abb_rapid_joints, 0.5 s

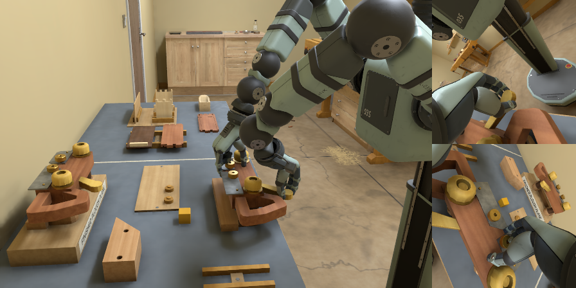R joints 143 -10 24 110 9 -10 1, 468 -31 949, -23 -9 -97, 92 31 -24, 33, tips 12 8 105, 12 71 106, 5 36 62, -8 33 55. L joints 129 17 30 109 5 -52 -128, 359 81 933, -3 -1 -100, 77 63 -3, 19, tips 14 -25 104, 18 -58 105, 3 -56 105, -10 -52 102. Torso joints 725. Base. Camera 599 818 1357, -10 -92 -37, -99 10 0
T_ROB_R: MoveAbsJ [143.1,-9.5,24.2,109.8,9.5,-9.5,1.0], vmax, fine, tool0;
T_ROB_R: g_MoveTo 33.1;
T_ROB_R: Set_thumb [12.2,8.1,104.7];
T_ROB_R: Set_index [12.5,71.4,105.6];
T_ROB_R: Set_middle [5.1,36.3,62.2];
T_ROB_R: Set_ring [-8.0,33.5,55.2];
T_ROB_L: MoveAbsJ [128.5,17.0,30.4,108.8,5.3,-52.3,-127.9], vmax, fine, tool0;
T_ROB_L: g_MoveTo 19.4;
T_ROB_L: Set_thumb [13.8,-24.9,104.0];
T_ROB_L: Set_index [17.6,-58.0,105.3];
T_ROB_L: Set_middle [3.0,-55.7,104.7];
T_ROB_L: Set_ring [-10.0,-51.6,101.6];
Set_torso [725.4];
Set_base [0.0,0.0,0.0];

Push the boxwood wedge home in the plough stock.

T_ROB_R: MoveAbsJ [141.8,-9.9,24.0,110.8,9.3,-7.4,1.0], vmax, fine, tool0;
T_ROB_R: g_MoveTo 18.1;
T_ROB_R: Set_thumb [14.2,13.2,104.8];
T_ROB_R: Set_middle [5.1,37.3,64.1];
T_ROB_R: Set_ring [-8.0,33.5,54.8];
T_ROB_L: MoveAbsJ [127.2,15.7,31.6,105.3,4.9,-53.3,-126.9], vmax, fine, tool0;
T_ROB_L: g_MoveTo 4.2;
T_ROB_L: Set_thumb [11.4,-62.1,83.9];
T_ROB_L: Set_index [17.4,-27.8,91.4];
T_ROB_L: Set_middle [3.7,-41.6,98.7];
T_ROB_L: Set_ring [-9.5,-46.7,99.8];
Set_torso [724.6];
Set_base [0.1,-0.1,0.0];
